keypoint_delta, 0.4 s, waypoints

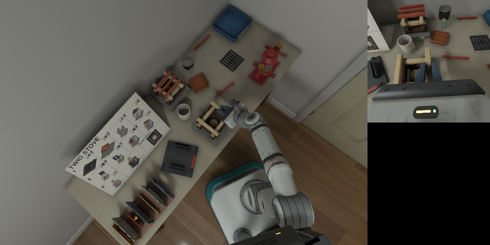R 66 1211 396, -54 69 49, 66 -1 75, 15. Camera 1340, -8 96 27, 100 9 0

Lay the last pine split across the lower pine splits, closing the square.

R491499493502501499493502490
